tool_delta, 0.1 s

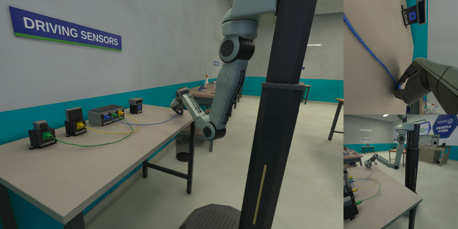R 76 331 1281, 44 74 51, -76 0 65, 2, tips 20 40 148, 22 70 150, 8 52 87, -13 49 78. Base. Camera 351, 1 26 96, 100 -3 0

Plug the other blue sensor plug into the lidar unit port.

R489502484496500496498t502518494i503482493m500500496r500500496 B500500500
